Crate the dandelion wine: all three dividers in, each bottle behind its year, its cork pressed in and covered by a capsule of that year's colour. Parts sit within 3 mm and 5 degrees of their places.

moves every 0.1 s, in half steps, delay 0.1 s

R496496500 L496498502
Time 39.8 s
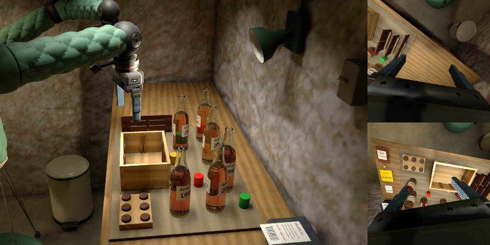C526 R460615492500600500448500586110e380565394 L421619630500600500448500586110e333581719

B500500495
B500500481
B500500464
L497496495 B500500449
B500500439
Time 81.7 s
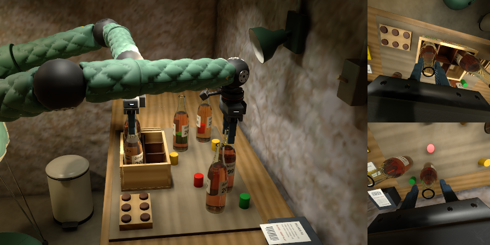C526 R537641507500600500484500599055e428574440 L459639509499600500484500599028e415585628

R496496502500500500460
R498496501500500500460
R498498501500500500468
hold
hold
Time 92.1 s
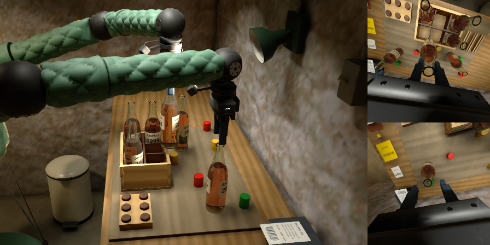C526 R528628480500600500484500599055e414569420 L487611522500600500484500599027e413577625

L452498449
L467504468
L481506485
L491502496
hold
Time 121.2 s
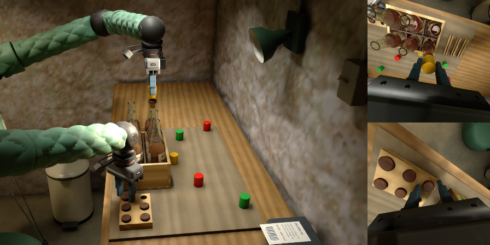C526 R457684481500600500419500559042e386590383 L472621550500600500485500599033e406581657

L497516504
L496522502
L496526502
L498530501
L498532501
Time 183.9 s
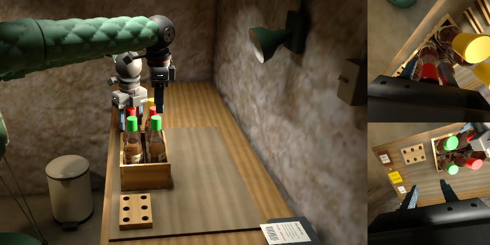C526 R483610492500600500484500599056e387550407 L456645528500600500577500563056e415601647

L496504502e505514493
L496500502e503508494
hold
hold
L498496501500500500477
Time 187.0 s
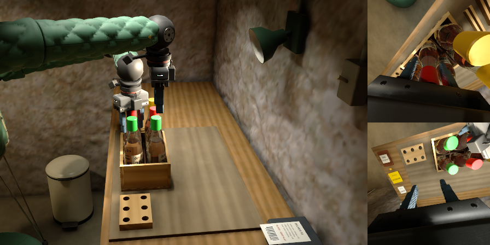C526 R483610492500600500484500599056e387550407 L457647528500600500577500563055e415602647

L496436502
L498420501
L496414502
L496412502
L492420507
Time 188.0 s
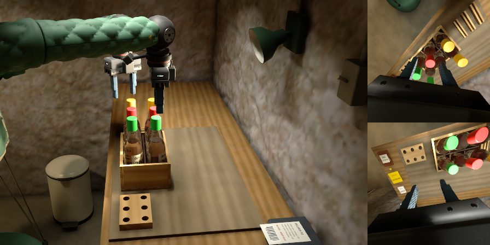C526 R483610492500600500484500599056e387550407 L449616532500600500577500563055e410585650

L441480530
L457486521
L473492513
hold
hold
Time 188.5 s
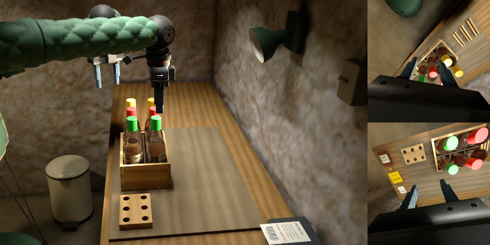C526 R483610491500600500484500599056e388550407 L436611539500600499577500563055e406582659

hold
hold
hold
hold
hold
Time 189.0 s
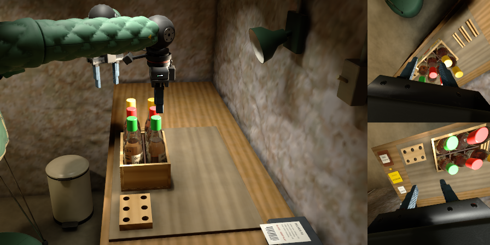C526 R483610492500600500484500599056e387550407 L435611539500600500577500563055e406582659

hold
hold
hold
hold
hold
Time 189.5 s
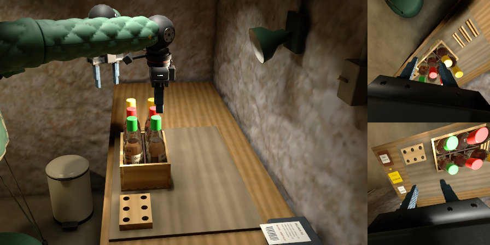C526 R483610492500600500484500599056e387550407 L435611539500600500577500563055e406582659

done
